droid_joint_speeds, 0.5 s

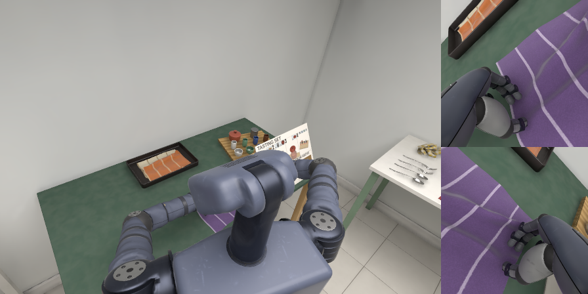R joints 82 45 -115 80 -108 29 -151, 615 -258 816, -7 -3 -100, 93 36 -8, 24, tips 15 27 124, 23 67 125, 6 66 125, -10 40 66, -21 39 60. L joints 60 2 -87 76 27 -87 94, 543 -66 817, -7 -2 -100, -95 -29 7, 29, tips 15 -23 125, 23 -67 126, 6 -67 126, -10 -40 66, -22 -39 60. Torso joints 720. Base. Camera -184 173 1760, 74 -31 -59, -34 -94 7

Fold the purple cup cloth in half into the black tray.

[0.00, 0.06, 0.00, 0.09, -0.09, 0.01, 0.07, 0.74, 0.000, -0.002, 0.000, 0.000, 0.000, 0.000, 0.002, 0.001, 0.001, 0.000, 0.000, 0.000, 0.000, 0.000, 0.000, -0.02, 0.01, -0.01, 0.05, -0.02, -0.04, 0.03, 0.74, 0.000, -0.001, -0.002, 0.000, 0.001, -0.002, 0.000, 0.000, 0.000, 0.000, 0.000, 0.000, 0.000, 0.000, 0.000, 0.000, 0.000, 0.000, 0.000]
